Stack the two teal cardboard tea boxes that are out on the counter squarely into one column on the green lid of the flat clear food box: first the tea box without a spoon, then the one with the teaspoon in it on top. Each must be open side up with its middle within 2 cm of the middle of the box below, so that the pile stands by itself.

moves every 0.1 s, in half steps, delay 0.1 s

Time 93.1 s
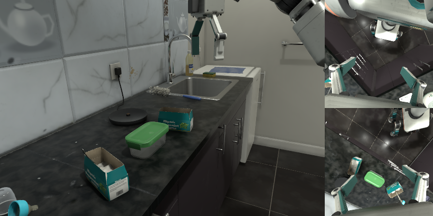C519 R533522423500600500527500404144e609480452 L588514317500600500527500404144e608473239

hold
R496508511498504501500
R492522528500508503500
R485544553498516507500
R479564576498524510500
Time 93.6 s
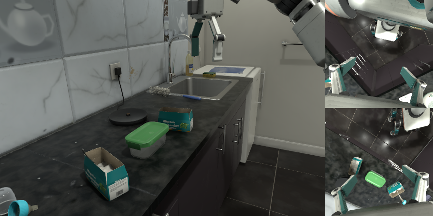C519 R532525426499600500524500403144e609482454 L588514317500600500527500404144e608473239

R472582593498530513500
R467592603499532514500
R464598605499534514500
R464602605500534516500
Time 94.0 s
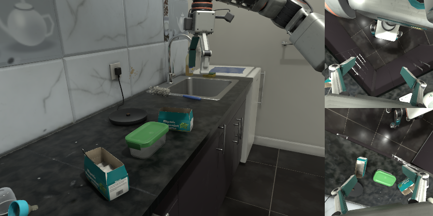C519 R528538442491600499507499400144e612495464 L588514317500600500527500404144e608473239

R464606602502536514500e511600552
R465608600503536516500
R464610592505534515500
R464612587505534515500
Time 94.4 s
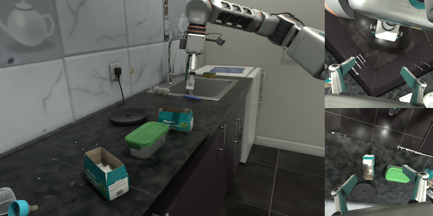C519 R522555457483599501488499401144e613510472 L588514317500600500527500404144e608473239

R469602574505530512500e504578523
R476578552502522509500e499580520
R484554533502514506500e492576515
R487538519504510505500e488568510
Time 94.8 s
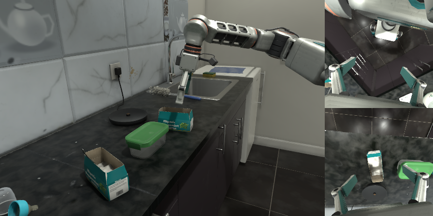C519 R518568467478598504475499403144e614523475 L588514317500600500527500404144e608473239

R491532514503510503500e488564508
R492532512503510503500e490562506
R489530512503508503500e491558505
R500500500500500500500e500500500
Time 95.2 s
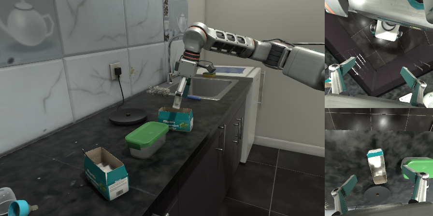C519 R517574470477597507470500405144e612532476 L588514317500600500527500404144e608473239

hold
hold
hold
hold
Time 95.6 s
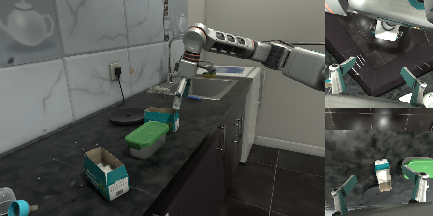C519 R517572469477597506471500404144e612530476 L588514317500600500527500404144e608473239

R496498501
R483500504498500494500
R464502507498502489500
R444508512494504481500
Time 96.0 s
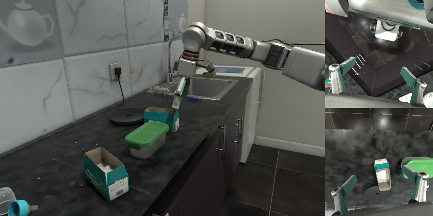C519 R515572469479598506471499404144e609532475 L588513317500600500527500404144e608473239

R432514514493504477500
R430516511492506475500e355570443
R435516504492504478500e371540440
R440508501494504481460e392502443
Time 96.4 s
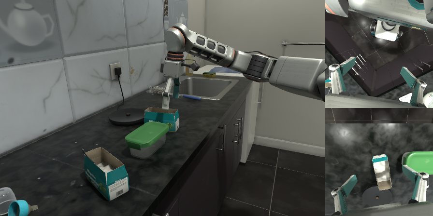C519 R505575472491600501468499405144e588542468 L588514317500600500527500404144e608473239

R449500502497502484460e414476450
R461498504499502487460e438472459
R500500500500500500476e500500500 L500500500
hold
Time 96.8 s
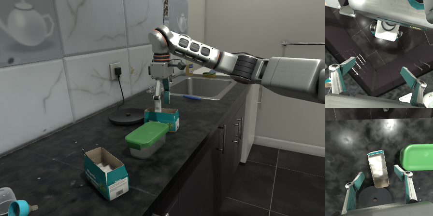C519 R498575472499600499468499405100e577540462 L588514317500600500527500404144e608473239

hold
hold
hold
R500504500 L497502500
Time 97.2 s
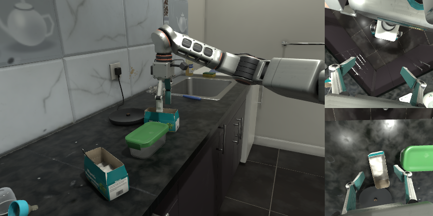C519 R500575472497600499468498405100e580541464 L588514317500600500528500404144e608473239

R496516501 L483508496
R491534502501502502500e505506503 L465518490
R486556502e507506505 L443528483
R484568503504502502500 L430536481
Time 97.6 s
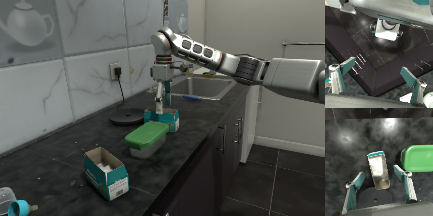C519 R499579472496600500467499405100e581542464 L584516316500600500527500404144e607474238

R487566503 L433534481
R489558502503502503500 L443530483
R491546502 L463520487
R494534502501502502500
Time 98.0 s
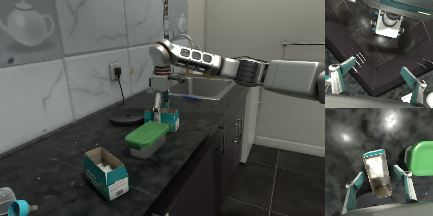C519 R497589472495600502467500406100e582544465 L574521313501600500527500404144e604478237

L493504498
hold
hold
R500502500500500500463
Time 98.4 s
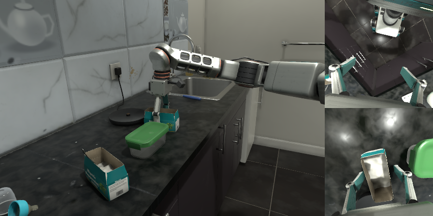C519 R497591472495600502466500406100e582545465 L573521313500600500527500404144e603478237

hold
hold
hold
hold
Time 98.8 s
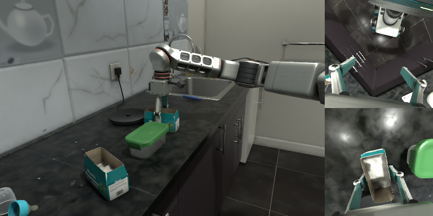C519 R497592472495600502466500406065e582545465 L573521313500600500527500404144e603478237

hold
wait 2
R500480500
R499460498
R499440496500492500500
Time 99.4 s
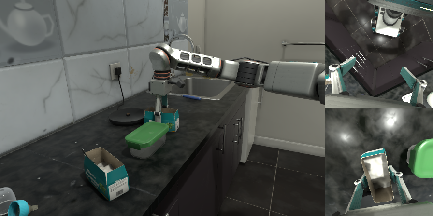C519 R497590472495600502466500406065e582545465 L573521313500600500527500404144e603478237

R498430491500482500500
R498430486500470500500
R496434480500460500500e486470491
R492440472500454500500e485468489
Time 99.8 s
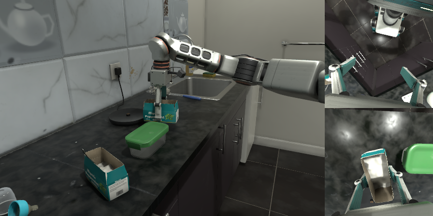C519 R497579471495600501478500402065e579541463 L573521313500600500527500404144e603478237

R491442465500450500500e485464489
R489448460500450500500e484464488
R488454455500450500500e487466488
R487460448500450500500e483468486
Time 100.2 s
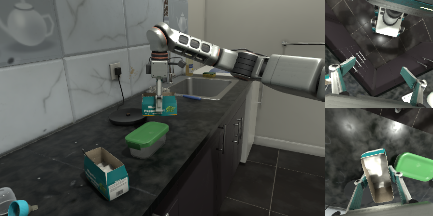C519 R495571465495600500505500400065e577536461 L573521313500600500527500404144e603478237

R486466444500450500500e481470484
R484474442500450500500e484472485
R482480439500450500500e483476483
R483484438500450500500e487474485
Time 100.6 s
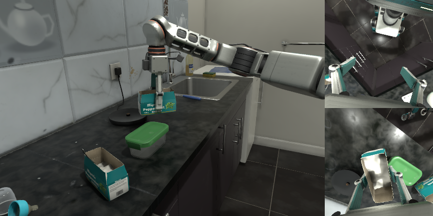C519 R492566456495600499532500405065e574531459 L573521313500600500527500404144e603478237

R485488437500450500500e483478483
R483492435500448500500e486480483
R483496435498448501500
R483500438498450501500
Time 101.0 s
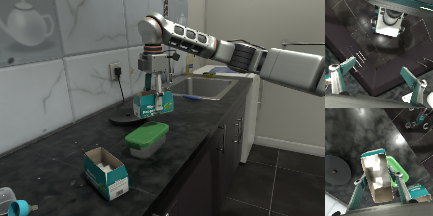C519 R490565446496600497557500418065e572528456 L573521313500600500527500404144e603478237

R482502436498450501500
R483506438500452500500
R484510439500452500500
R487510448500458500500
